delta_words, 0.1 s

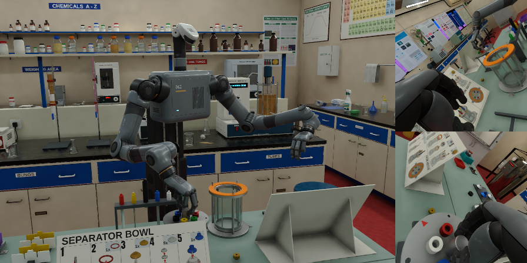R -52 530 1189, 1 100 1, 88 0 -48, 21, tips 16 28 123, 25 65 125, 6 65 125, -14 43 56. L 463 449 1593, -19 94 -29, 51 35 79, 33, tips 17 -22 123, 26 -71 124, 6 -71 124, -13 -40 67. Base. Camera 730, 0 20 98, 100 2 0

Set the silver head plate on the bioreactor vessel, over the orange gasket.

R up 9 away 1 tipaway 0 close 15t504531488i499485495m500483493r500500500 L away 1 tipaway 0 open 1t500500500i500501500m500500500r500500499 B500500500
